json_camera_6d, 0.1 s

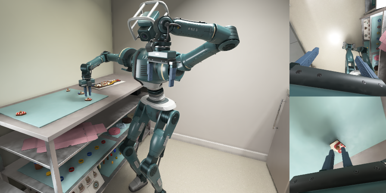R -448 -16 1303, -3 95 31, 70 -21 68, 22. L 63 -65 678, -3 95 32, -65 -26 71, 110. Base. Camera 1335, 3 -95 -32
{"right": {"position": [-0.448, -0.016, 1.303], "rotation": [-0.714, -0.239, 0.658, 0.700, -0.207, 0.684], "gripper": 0.022}, "left": {"position": [0.063, -0.065, 0.678], "rotation": [-0.756, 0.191, -0.626, -0.654, -0.261, 0.710], "gripper": 0.110}, "base": [0.000, 0.000, 0.000]}

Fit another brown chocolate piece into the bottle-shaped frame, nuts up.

{"right": {"position": [-0.448, -0.010, 1.305], "rotation": [-0.715, -0.238, 0.658, 0.699, -0.207, 0.685], "gripper": 0.022}, "left": {"position": [0.063, -0.065, 0.678], "rotation": [-0.756, 0.191, -0.626, -0.654, -0.260, 0.710], "gripper": 0.110}, "base": [0.000, 0.000, 0.000]}
